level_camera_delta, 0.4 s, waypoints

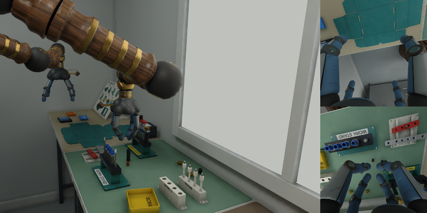R -147 370 1098, -1 100 -1, 47 1 88, 31, tips 0 -25 179, 25 0 179, 0 25 178, -25 0 179. L -610 280 1530, 0 100 0, 88 0 -48, 195, tips 0 110 179, 110 0 179, 0 -110 179, -110 0 179. Camera 520, 1 20 98, 100 -4 0

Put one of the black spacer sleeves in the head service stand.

R512568555501507499501t500500500i500500500m500500500r500500500 L500500500500500500500
